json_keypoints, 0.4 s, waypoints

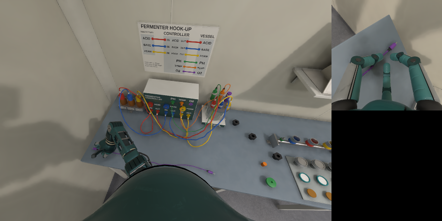R 407 398 43, 13 66 -74, 92 20 34, 20, tips 0 -19 152, 16 9 153, -15 9 152. Base. Camera 105 -1 815, 61 -1 -79, -1 -100 0
{"arm": {"points": [391.4, 319.3, 131.5, 388.2, 394.4, 35.9, 425.1, 402.4, 49.3], "thumb": [0.0, -18.9, 152.0], "index": [15.8, 9.1, 152.6], "middle": [-15.5, 8.9, 152.3]}, "base": [0.0, 0.0, 0.000]}

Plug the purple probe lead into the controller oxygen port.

{"arm": {"points": [396.5, 340.1, 108.8, 393.1, 415.3, 13.2, 430.1, 423.4, 26.7], "thumb": [0.0, -19.0, 152.1], "index": [16.0, 9.4, 152.7], "middle": [-15.9, 8.9, 152.5]}, "base": [-0.2, 0.0, 0.000]}
